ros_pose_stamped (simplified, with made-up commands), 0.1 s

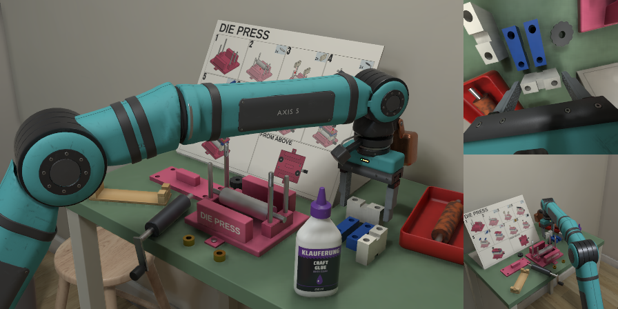R 705 -583 36, -1 0 -100, 26 97 0, 82. Camera -274 -767 578, 82 40 -41, 43 -90 -1
pose: {position: {x: 0.7050, y: -0.5826, z: 0.0363}, orientation: {x: -0.131, y: -0.991, z: 0.001, w: 0.002}}
gripper: {position: 0.0817}

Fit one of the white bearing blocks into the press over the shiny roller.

pose: {position: {x: 0.7043, y: -0.5820, z: 0.0302}, orientation: {x: -0.131, y: -0.991, z: 0.001, w: 0.002}}
